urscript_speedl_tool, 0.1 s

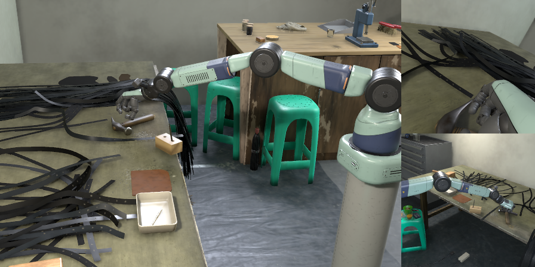R -275 721 1718, -37 92 -14, -69 -17 71, 13, tips 17 27 107, 17 67 108, 6 43 74, -10 40 66, -21 39 60. Camera 767, 1 41 91, 100 -3 0

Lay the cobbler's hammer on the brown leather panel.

speedl(in_tool([-0.017, -0.005, 0.037, 0.00, 0.00, 0.00]), a=5)
rq_move(216)
set_thumb([-0.005, -0.025, 0.000])
set_index([-0.005, 0.025, 0.000])
set_middle([0.000, 0.000, 0.000])
set_ring([0.000, 0.000, 0.000])
set_little([0.000, 0.000, 0.000])
